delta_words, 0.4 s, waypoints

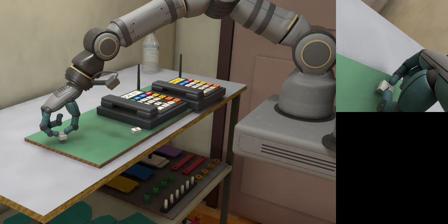R -219 360 775, 0 100 0, -85 0 -53, 5, tips 14 26 90, 15 49 92, 5 36 58. Base. Camera 1094, 1 36 93, 100 -4 0

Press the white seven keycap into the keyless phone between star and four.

R right 58 up 48 away 46 ccw 35 close 5t501506497i501494497m500500497 B500500500
